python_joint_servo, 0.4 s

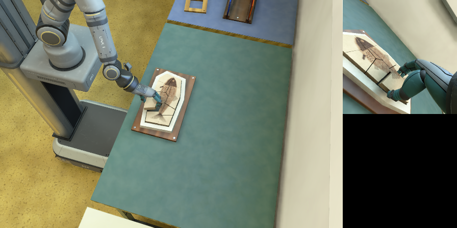R joints -18 28 -36 139 -35 -34 34, 444 -75 64, 15 -1 -99, 99 -5 15, 44, tips 13 9 105, 20 67 105, 6 66 105. Torso joints 568. Base. Camera 685 -626 1025, -13 47 -87, 96 27 0
arm.servo_j([-0.313, 0.480, -0.621, 2.417, -0.614, -0.595, 0.588])
arm.gripper.move(0.044)
arm.move_thumb(0.013, 0.009, 0.105)
arm.move_index(0.020, 0.067, 0.105)
arm.move_middle(0.006, 0.066, 0.105)
torso.move(0.568)
base.move(0.000, 0.000, 0.000)

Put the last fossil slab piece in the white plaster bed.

arm.servo_j([-0.310, 0.531, -0.605, 2.384, -0.592, -0.605, 0.586])
arm.gripper.move(0.030)
arm.move_thumb(0.014, 0.030, 0.102)
arm.move_index(0.019, 0.057, 0.104)
arm.move_middle(0.006, 0.055, 0.103)
